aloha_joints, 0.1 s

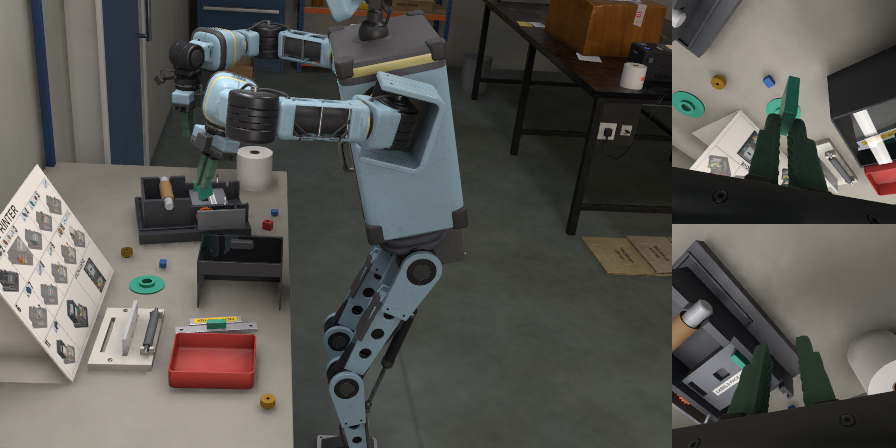R joints 103 41 -88 94 89 -91 67, 506 -219 199, -1 0 -100, -23 -97 0, 23. L joints 116 33 -104 119 79 -88 -49, 434 148 209, 27 17 -95, -69 72 -6, 9. Torso joints 488. Base. Camera 283 1873 959, -9 -89 -44, -100 6 7
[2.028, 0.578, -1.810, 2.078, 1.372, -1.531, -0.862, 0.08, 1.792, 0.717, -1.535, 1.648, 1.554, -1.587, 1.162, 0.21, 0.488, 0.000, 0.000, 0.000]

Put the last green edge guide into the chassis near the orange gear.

[2.023, 0.412, -1.802, 2.021, 1.332, -1.527, -0.904, 0.00, 1.792, 0.718, -1.534, 1.648, 1.554, -1.587, 1.162, 0.21, 0.488, 0.000, 0.000, 0.000]
